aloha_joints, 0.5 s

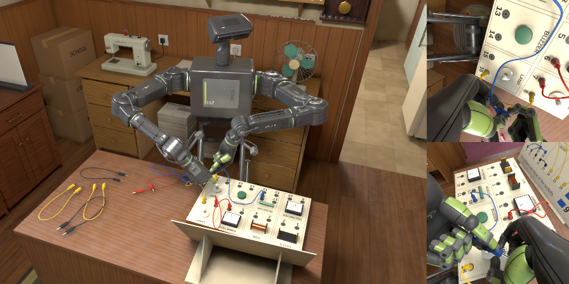R joints 93 33 -104 89 124 -53 16, 439 -23 910, -63 24 -74, 67 66 -35, 7, tips 18 30 107, 18 60 107, 7 44 63, -10 42 56, -22 42 51. L joints 96 32 -99 111 98 -59 -146, 434 -9 931, 45 -69 -56, 59 -24 77, 0, tips 16 -37 124, 18 -57 125, 7 -45 63, -10 -43 56, -22 -42 51. Torso joints 379. Base. Camera 1494 65 1827, -81 -6 -58, -8 100 1
[1.681, 0.562, -1.735, 1.940, 1.713, -1.028, -2.541, 0.00, 0.016, -0.037, 0.124, 0.018, -0.057, 0.125, 0.007, -0.045, 0.063, -0.010, -0.043, 0.056, -0.022, -0.042, 0.051, 1.624, 0.571, -1.820, 1.557, 2.157, -0.932, 0.287, 0.07, 0.018, 0.030, 0.107, 0.018, 0.060, 0.107, 0.007, 0.044, 0.063, -0.010, 0.042, 0.056, -0.022, 0.042, 0.051, 0.379, 0.000, 0.000, 0.000]

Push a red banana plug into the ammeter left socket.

[1.681, 0.562, -1.735, 1.940, 1.712, -1.028, -2.540, 0.00, 0.018, -0.057, 0.116, 0.020, -0.036, 0.115, 0.007, -0.045, 0.063, -0.010, -0.044, 0.055, -0.021, -0.042, 0.051, 1.623, 0.572, -1.820, 1.558, 2.157, -0.930, 0.287, 0.13, 0.017, 0.027, 0.106, 0.017, 0.066, 0.108, 0.007, 0.044, 0.073, -0.010, 0.041, 0.064, -0.022, 0.041, 0.056, 0.379, 0.000, 0.000, 0.000]
